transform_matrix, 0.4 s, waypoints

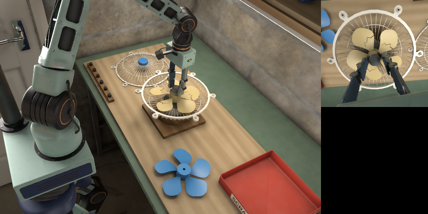R 496 99 174, 0 0 -100, -18 98 0, 46. Base. Camera 6 -619 913, 36 61 -70, 88 -47 5
matrix: -0.984 -0.179 -0.004 0.496 -0.179 0.984 0.004 0.099 0.003 0.005 -1.000 0.174; gripper: 0.046
base: 0.000 0.000 0.000

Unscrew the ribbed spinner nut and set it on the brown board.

matrix: -0.984 -0.179 -0.003 0.496 -0.179 0.984 0.004 0.099 0.003 0.005 -1.000 0.174; gripper: 0.005
